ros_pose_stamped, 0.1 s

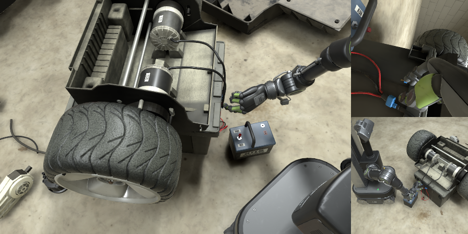R 497 -118 254, 84 29 -46, -26 96 13, 26, tips 16 30 113, 26 70 114, 10 74 115, -12 46 64, -26 44 59. Camera 172 295 1119, 42 -23 -88, -63 -77 -10
pose: {position: {x: 0.4975, y: -0.1185, z: 0.2537}, orientation: {x: -0.080, y: 0.852, z: 0.125, w: 0.502}}
gripper: {position: 0.0260}
thumb: {thumb_x: 0.0164, thumb_y: 0.0301, thumb_z: 0.1133}
index: {index_x: 0.0259, index_y: 0.0701, index_z: 0.1137}
middle: {middle_x: 0.0099, middle_y: 0.0743, middle_z: 0.1150}
ring: {ring_x: -0.0120, ring_y: 0.0459, ring_z: 0.0635}
little: {little_x: -0.0259, little_y: 0.0438, little_z: 0.0585}

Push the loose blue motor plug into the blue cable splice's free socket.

pose: {position: {x: 0.5018, y: -0.1168, z: 0.2633}, orientation: {x: -0.009, y: 0.867, z: 0.114, w: 0.486}}
gripper: {position: 0.0255}
thumb: {thumb_x: 0.0159, thumb_y: 0.0294, thumb_z: 0.1132}
index: {index_x: 0.0263, index_y: 0.0697, index_z: 0.1135}
middle: {middle_x: 0.0054, middle_y: 0.0729, middle_z: 0.1151}
ring: {ring_x: -0.0118, ring_y: 0.0458, ring_z: 0.0638}
little: {little_x: -0.0258, little_y: 0.0438, little_z: 0.0586}
